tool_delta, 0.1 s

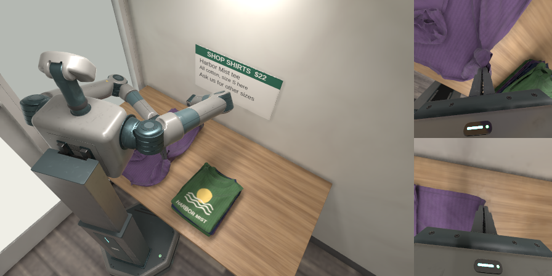R 6 1269 1134, 19 97 13, 81 -8 -58, 3. L -203 1172 795, 6 99 -10, 98 -4 21, 3. Base. Camera 1319, 3 78 63, 100 -4 0

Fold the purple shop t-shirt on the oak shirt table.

R501490497493501500497 L518478487498500508502 B500500500
